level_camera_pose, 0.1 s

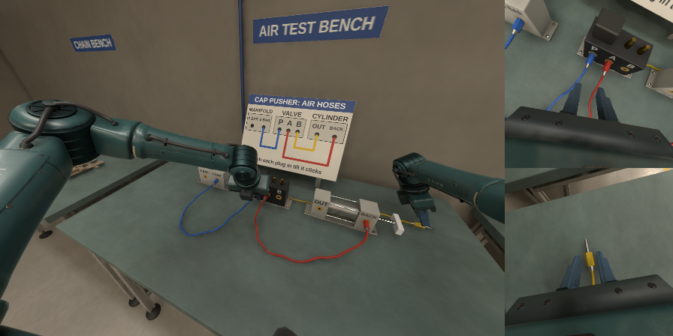R 563 433 387, 47 86 -20, -39 -1 -92, 28. L 0 364 423, 10 87 48, 98 1 -21, 28. Base. Camera 473, 0 52 85, 100 0 0
R641608347547586480461499408028 L500591356510587548598501479028 B500500500

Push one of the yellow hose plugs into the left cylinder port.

R641613347547586480461499408028
